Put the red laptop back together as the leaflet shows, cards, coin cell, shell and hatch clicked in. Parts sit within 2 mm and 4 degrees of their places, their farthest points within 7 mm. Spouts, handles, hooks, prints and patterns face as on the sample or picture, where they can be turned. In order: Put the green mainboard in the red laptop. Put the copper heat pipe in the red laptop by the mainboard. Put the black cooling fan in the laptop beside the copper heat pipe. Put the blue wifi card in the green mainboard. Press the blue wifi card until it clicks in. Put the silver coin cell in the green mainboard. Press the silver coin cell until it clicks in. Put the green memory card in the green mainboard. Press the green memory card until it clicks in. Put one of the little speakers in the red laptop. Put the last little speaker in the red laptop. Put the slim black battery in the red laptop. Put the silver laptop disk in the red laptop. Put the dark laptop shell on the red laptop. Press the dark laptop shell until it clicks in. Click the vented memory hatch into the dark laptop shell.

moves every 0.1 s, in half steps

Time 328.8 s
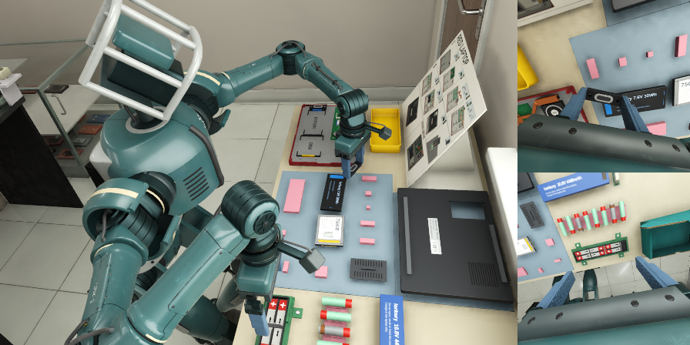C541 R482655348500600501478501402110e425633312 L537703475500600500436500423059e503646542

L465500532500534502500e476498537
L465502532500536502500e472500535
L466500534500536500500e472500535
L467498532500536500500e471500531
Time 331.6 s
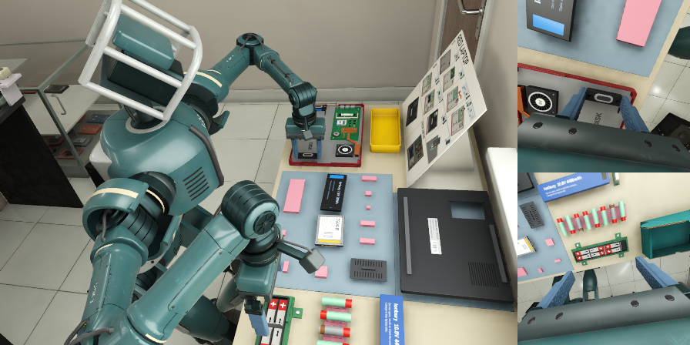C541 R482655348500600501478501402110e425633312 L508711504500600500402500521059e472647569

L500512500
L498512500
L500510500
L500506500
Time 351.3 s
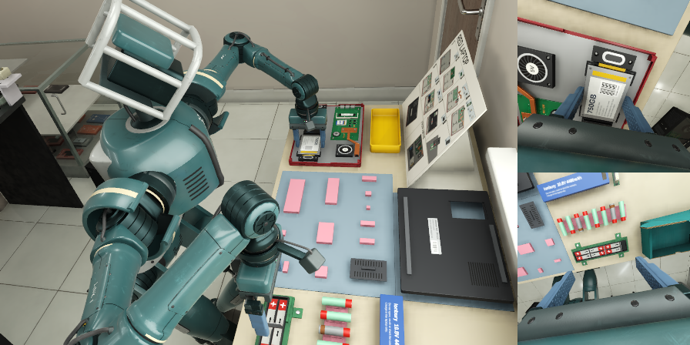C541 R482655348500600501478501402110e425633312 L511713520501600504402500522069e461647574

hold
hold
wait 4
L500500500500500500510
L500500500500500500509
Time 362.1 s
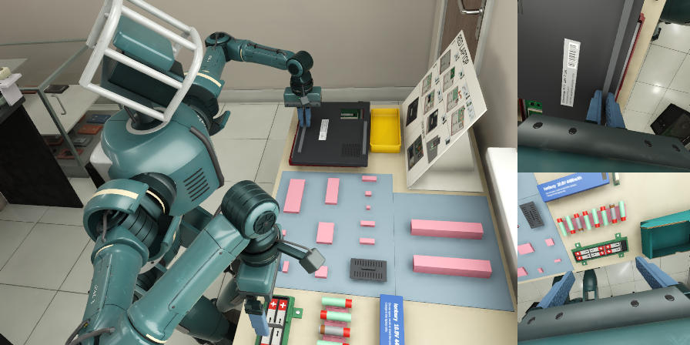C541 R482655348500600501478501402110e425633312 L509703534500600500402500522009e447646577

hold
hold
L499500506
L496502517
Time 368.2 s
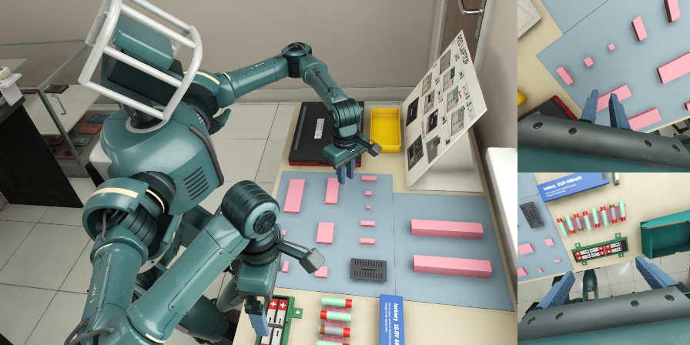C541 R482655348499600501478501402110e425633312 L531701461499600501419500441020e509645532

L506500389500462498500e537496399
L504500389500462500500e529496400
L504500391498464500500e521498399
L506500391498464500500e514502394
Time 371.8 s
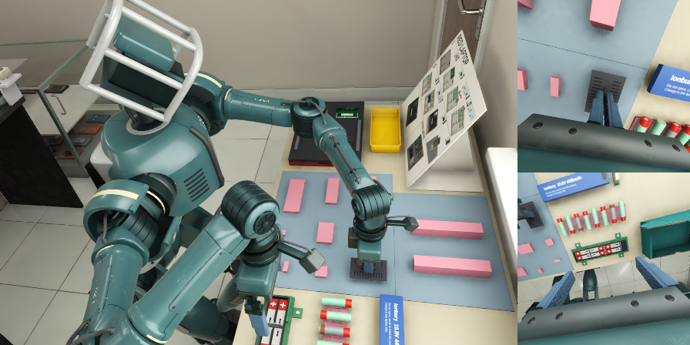C541 R482655348499600501478501402110e425633312 L533711398499600499478499402005e510650469

L502458516
L504460536
L505472562
L508486586e524488588
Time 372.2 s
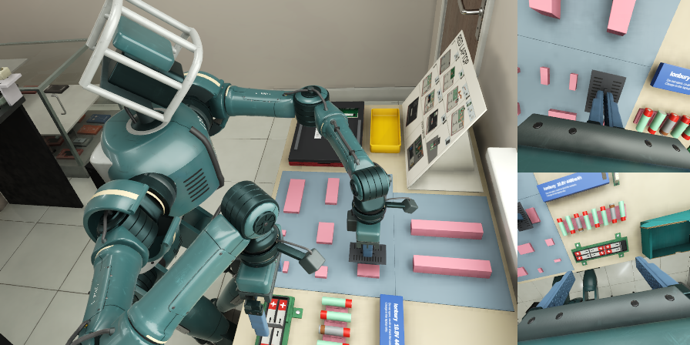C541 R482655348500600501478501402110e425633312 L534704406500600499478499402005e513647478

L509496598e517488601
L508500604
L506502604
L508500604
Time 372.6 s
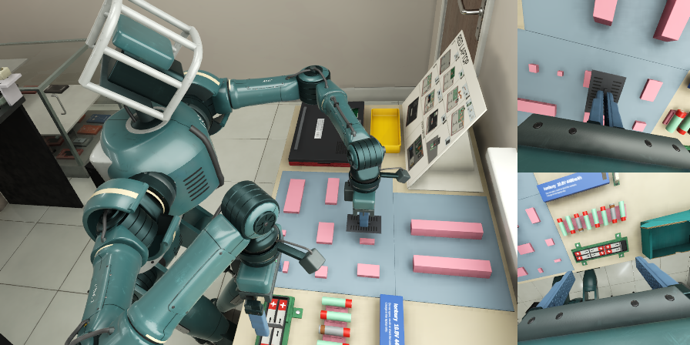C541 R482655348500600501478501402110e425633312 L535703428500600499478499402005e516645501

L508500604
L508500606e483494597
L508500604
L508500606
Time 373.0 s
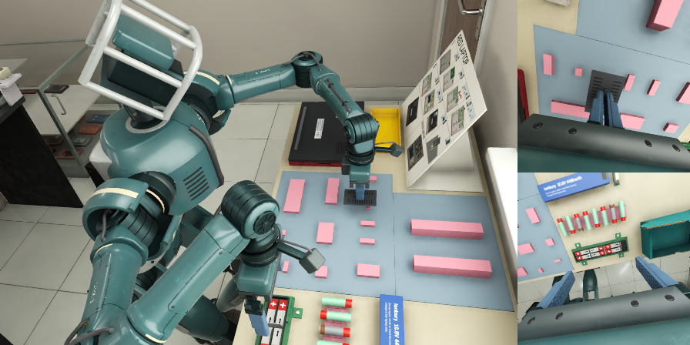C541 R482655348500600501478501402110e425633312 L537703451500600499478499402005e513645522

L508500604
L507500602
L508500604
L508500604e456496571
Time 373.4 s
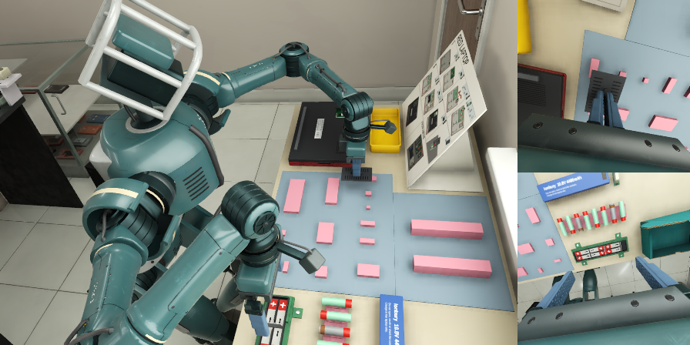C541 R482655348500600501478501402110e425633312 L539703473500600499478499402005e505646540

L508500604e453494566
L508500604e451498562
L508502606e448502558
L510500606e447502552
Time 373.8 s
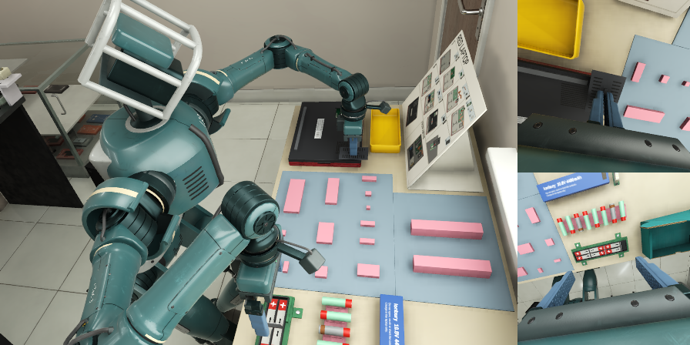C541 R482655348499600501478501402110e425633312 L541703496500600499478499402005e493645554

L508498604e451500544
L507498602e452500540
L508500604e454502535
L508502606e455502529
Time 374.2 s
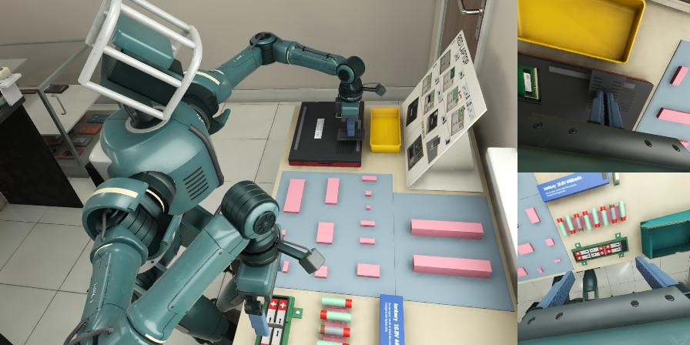C541 R482655348500600501478501402110e425633312 L542703516500600499478499402005e483646563

L508500606e458500525
L508500604e464500520
L507500602e470502515
L506504594e477502513
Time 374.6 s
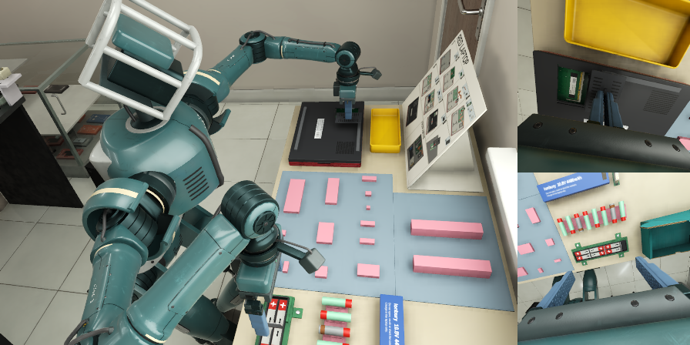C541 R482655348500600501478501402110e425633312 L545703541500600499478499402005e475646568

L507508580e485500508
L504514556
L501518530
L501514512
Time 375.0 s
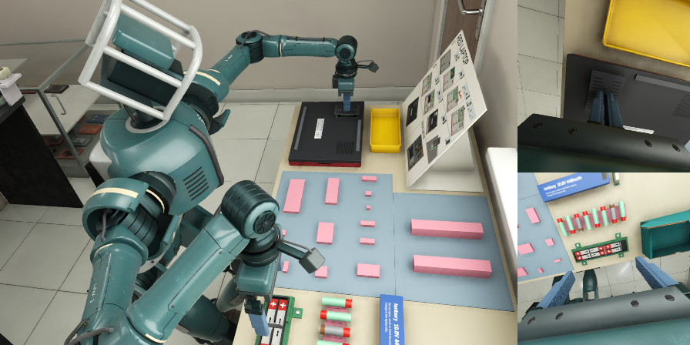C541 R482655348500600501478501402110e425633312 L545706554499600499478499402005e472646569

L500506502502500498500
hold
L500500500
hold
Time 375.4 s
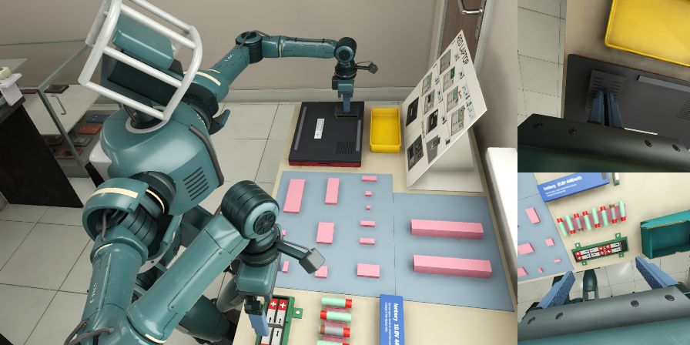C541 R482655348500600501478501402110e425633312 L546706554501600500478500402005e472646569

hold
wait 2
L500504498
L498510498
L498512498500500502500
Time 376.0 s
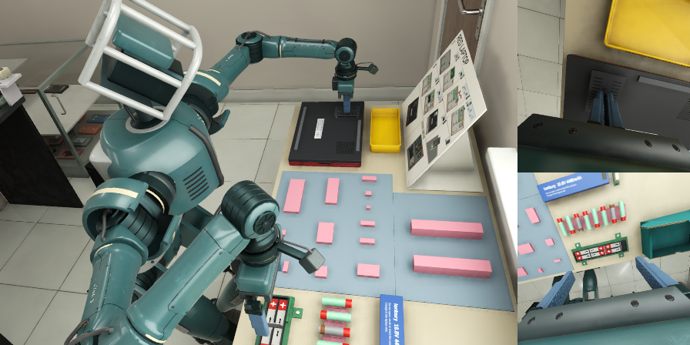C541 R482655348500600501478501402110e425633312 L545708554500600500478500402005e472646569

L500510500
L502506500
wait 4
L500508500
L500512500
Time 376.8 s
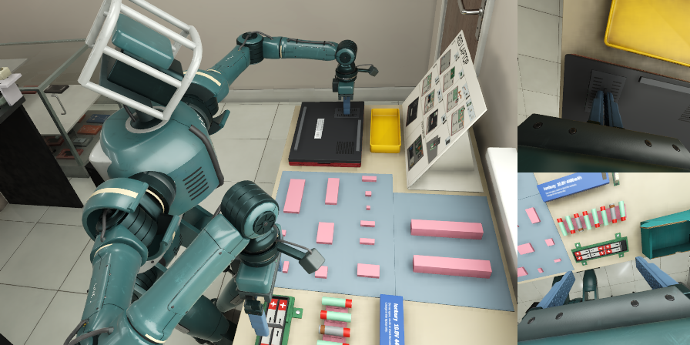C541 R482655348500600501478501402110e425633312 L545709554500600500478500402005e473647569

L500518500
L500524500
L500530500
L500532500
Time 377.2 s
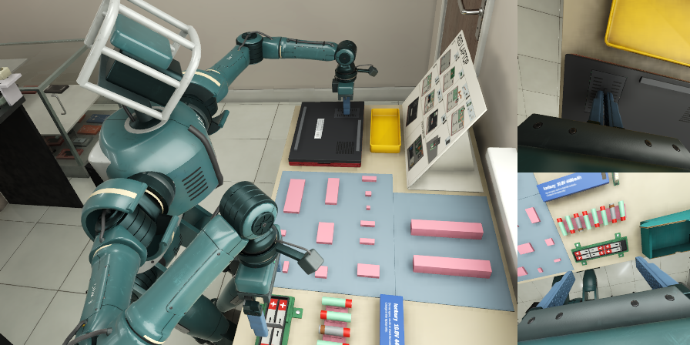C541 R482655348500600501478501402110e425633312 L545709554500600500478500402005e473647569

L500532500
hold
L500524500
L500516500
L500506500
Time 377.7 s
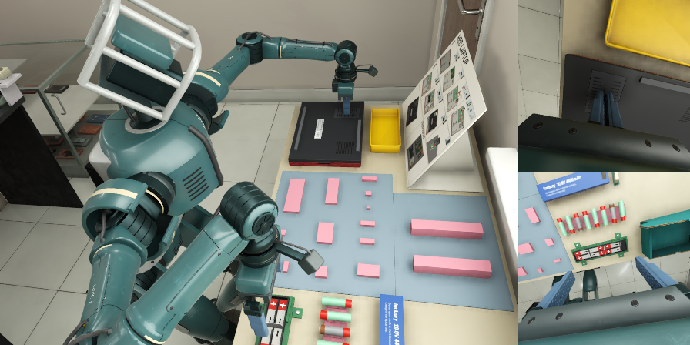C541 R482655348500600501478501403110e425633312 L545709554500600500478500402005e473647569

L500498498
hold
hold
hold
L500496498498500500510
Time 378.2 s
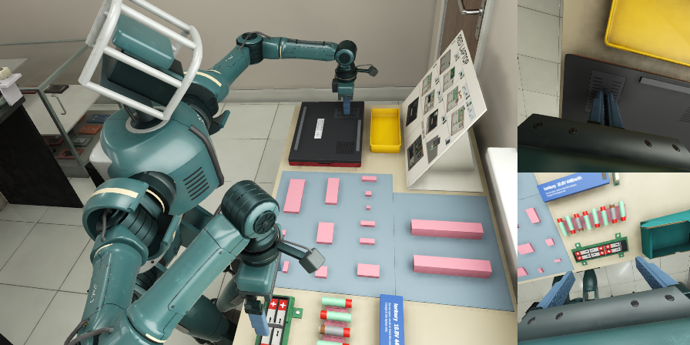C541 R482655348500600501478501403110e425633312 L545709554500600500478500402005e472647569

L500496500500500500508
hold
L500500500
hold
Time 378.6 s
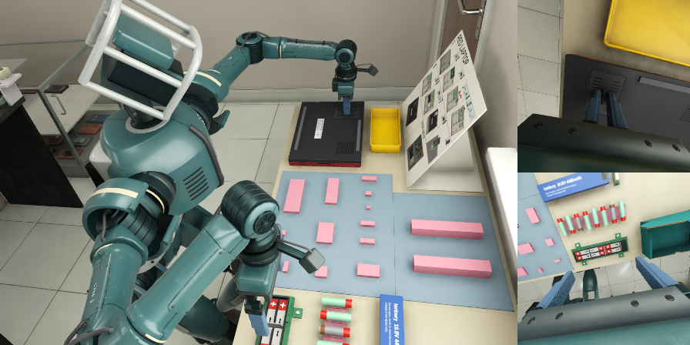C541 R482655348500600501478501402110e425633312 L546708554500600500478500402013e472647569

L500494500
L500482500
L498466500
L492452503500500500540
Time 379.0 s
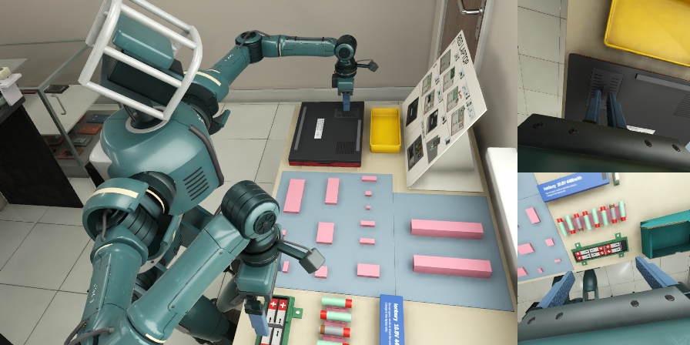C541 R482655348499600501478501402110e425633312 L545703554500600500478500402013e472646569

L484444504498500500540
L474442505498500502540
L463440508500500502540
L455440509500500500540
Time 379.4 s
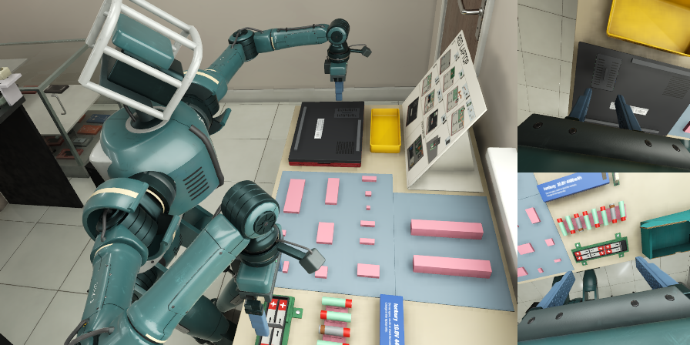C541 R482655348499600501478501402110e425633312 L539690555500600500478500402047e467645571

L455446509500500500537
L463456508
L474470505
L484482504
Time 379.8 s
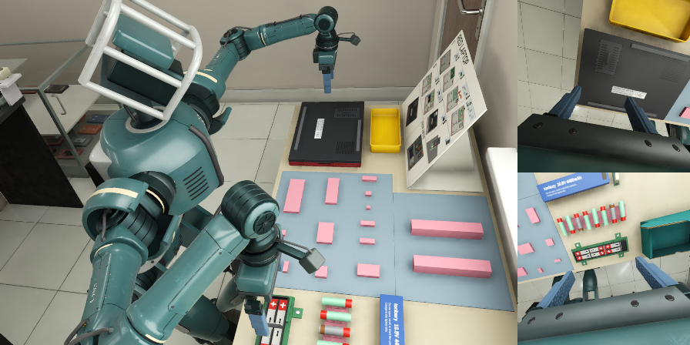C541 R482655348499600501478501402110e425633312 L531682557500600500478500402080e461644574

L492492503
hold
hold
hold
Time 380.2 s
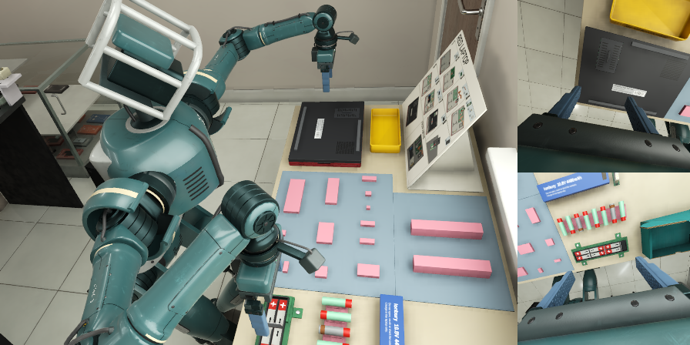C541 R482655348500600501478501402110e425633312 L531681557500600500478500402080e460644574

hold
hold
hold
hold
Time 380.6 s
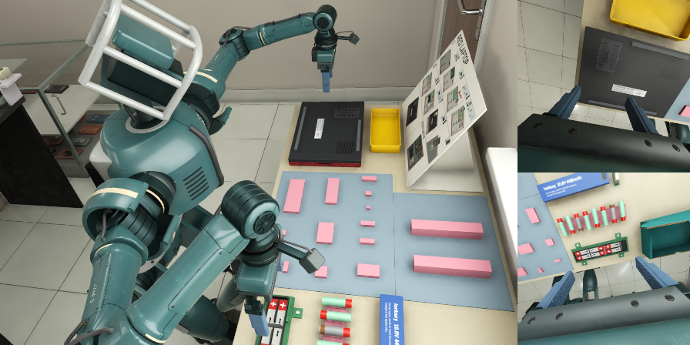C541 R482655348500600501478501402110e425633312 L531681557500600500478500402080e460644574

done
